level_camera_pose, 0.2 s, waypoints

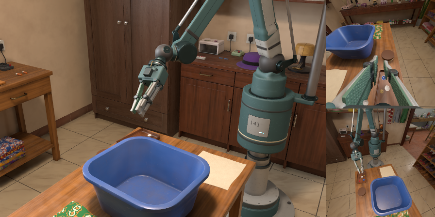R -99 573 1265, -36 61 -71, -85 11 52, 21. Camera 760, 1 41 91, 100 -1 0
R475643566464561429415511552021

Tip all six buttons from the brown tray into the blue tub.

R476645568464560428415511551040
